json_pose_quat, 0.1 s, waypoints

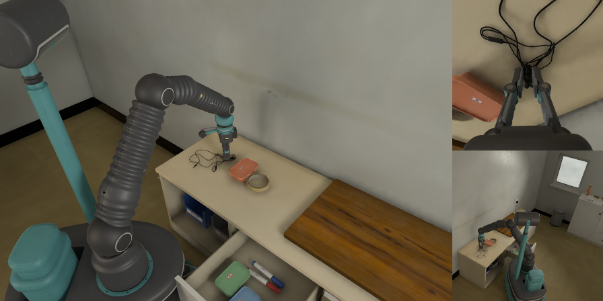R 403 480 430, 0 0 -100, -12 99 0, 14. Camera 399 -596 1282, 0 79 -61, 100 -4 -4
{"arm": {"position": [0.403, 0.480, 0.430], "rotation": [0.001, 0.059, -0.998, 0.000], "gripper": 0.014}}

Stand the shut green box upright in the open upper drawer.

{"arm": {"position": [0.403, 0.480, 0.427], "rotation": [0.001, 0.052, -0.999, 0.000]}}
